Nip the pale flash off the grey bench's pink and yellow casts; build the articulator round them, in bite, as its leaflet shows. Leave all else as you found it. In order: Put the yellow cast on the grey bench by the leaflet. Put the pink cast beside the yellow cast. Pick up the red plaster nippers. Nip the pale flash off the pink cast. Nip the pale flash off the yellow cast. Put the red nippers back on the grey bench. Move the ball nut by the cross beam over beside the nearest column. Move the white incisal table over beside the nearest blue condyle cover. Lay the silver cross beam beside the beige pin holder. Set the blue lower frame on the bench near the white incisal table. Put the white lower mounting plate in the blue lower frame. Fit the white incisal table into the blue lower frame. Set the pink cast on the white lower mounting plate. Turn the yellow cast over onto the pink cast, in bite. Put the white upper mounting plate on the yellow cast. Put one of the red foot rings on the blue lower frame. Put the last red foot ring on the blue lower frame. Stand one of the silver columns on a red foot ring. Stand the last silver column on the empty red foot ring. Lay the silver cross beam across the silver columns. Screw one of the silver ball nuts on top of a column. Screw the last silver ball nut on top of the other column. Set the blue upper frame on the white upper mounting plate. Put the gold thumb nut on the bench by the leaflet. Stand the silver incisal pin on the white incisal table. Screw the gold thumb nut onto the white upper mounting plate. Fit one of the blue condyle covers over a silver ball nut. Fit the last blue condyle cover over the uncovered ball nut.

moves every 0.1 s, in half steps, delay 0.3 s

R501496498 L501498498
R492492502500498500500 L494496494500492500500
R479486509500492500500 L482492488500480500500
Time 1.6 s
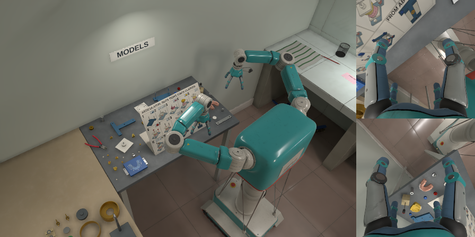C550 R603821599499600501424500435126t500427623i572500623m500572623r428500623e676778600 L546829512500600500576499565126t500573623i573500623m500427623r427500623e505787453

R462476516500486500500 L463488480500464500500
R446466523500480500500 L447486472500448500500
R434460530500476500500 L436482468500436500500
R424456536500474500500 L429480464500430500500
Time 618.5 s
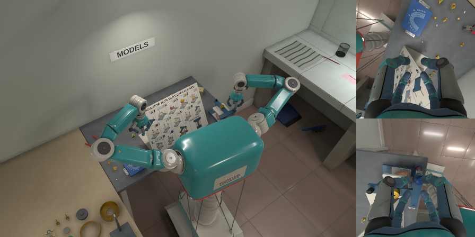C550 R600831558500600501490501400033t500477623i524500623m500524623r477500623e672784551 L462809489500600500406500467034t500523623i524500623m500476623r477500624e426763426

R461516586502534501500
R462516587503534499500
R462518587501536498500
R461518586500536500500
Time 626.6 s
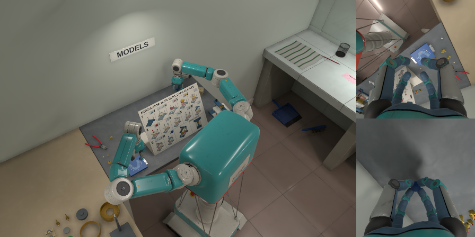C550 R511853617500600500443500418015t500486623i514500623m500515623r486500623e578804590 L459809449500600500426500433034t500523623i524500623m500476623r477500624e451764377

R583450468e589472507
R582454465500496500500
R584460459498496499500
R582464453498496499500
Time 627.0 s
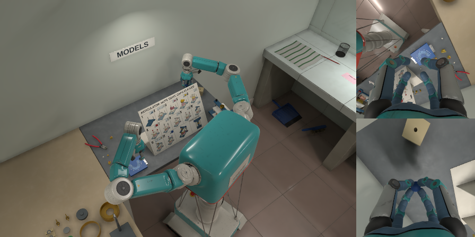C550 R527839612500600501445500416015t500486623i514500623m500515623r486500623e595797594 L459809449500600500426500433034t500523623i524500623m500476623r477500624e451763377

R580470445500496500500
R575472441500496500500
R570476433498496499500
R564480428498496499500
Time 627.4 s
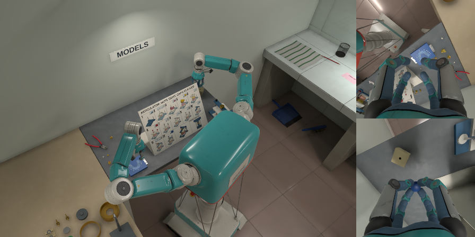C550 R546832603500600501447500415015t500486623i514500623m500515623r486500623e615791593 L459809449500600500426500433034t500523623i524500623m500476623r477500624e451764377

R553484419500496500500
R542488414500496500500
R524494418
R507498429498498499500
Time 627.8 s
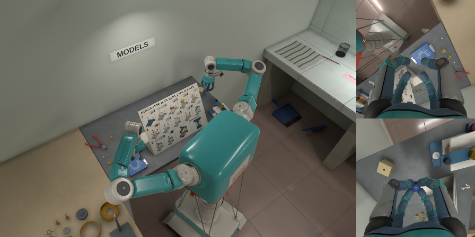C550 R560828588499600501450500413015t500486623i514500623m500515623r486500623e631785588 L459809449500600500426500433034t500523623i524500623m500476623r477500624e451764377

R497498446
R493498462500498500500
R493500476
R496500486
